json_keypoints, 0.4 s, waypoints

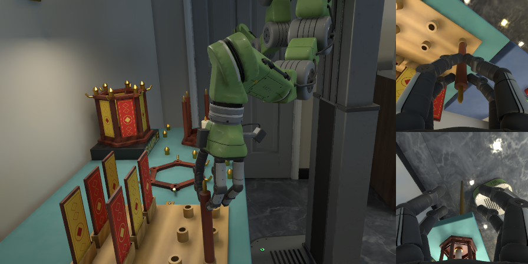R 152 -615 192, 0 0 -100, -90 43 0, 51, tips 18 -33 147, 18 33 147, -18 32 146, -18 -32 146. L 396 574 159, 17 6 -98, -39 92 -1, 0, tips 18 8 146, 18 -5 146, -18 -18 146, -18 16 146. Base. Camera 422 1071 455, 0 -95 -31, -100 2 -6
{"right": {"points": [151.5, -614.3, 312.0, 183.7, -629.8, 192.1, 120.1, -599.3, 191.9], "thumb": [18.3, -33.4, 146.6], "index": [18.4, 33.2, 146.5], "middle": [-18.4, 32.5, 146.4], "ring": [-18.4, -32.4, 146.3]}, "left": {"points": [376.0, 566.3, 277.3, 392.1, 582.9, 159.2, 399.8, 564.5, 159.3], "thumb": [18.4, 8.0, 145.8], "index": [18.4, -5.1, 146.1], "middle": [-18.4, -17.6, 146.3], "ring": [-18.4, 15.8, 146.3]}, "base": [0.0, 0.0, 0.000]}

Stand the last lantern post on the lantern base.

{"right": {"points": [151.5, -614.5, 312.0, 183.7, -629.9, 192.1, 120.1, -599.4, 191.8], "thumb": [18.3, -33.9, 146.5], "index": [18.4, 33.1, 146.6], "middle": [-18.4, 32.4, 146.3], "ring": [-18.4, -32.8, 146.1]}, "left": {"points": [376.1, 566.3, 287.4, 392.1, 583.0, 169.2, 399.9, 564.4, 169.3], "thumb": [18.4, 5.8, 145.8], "index": [18.4, -1.8, 144.7], "middle": [-18.4, -13.2, 145.0], "ring": [-18.4, 11.1, 144.9]}}
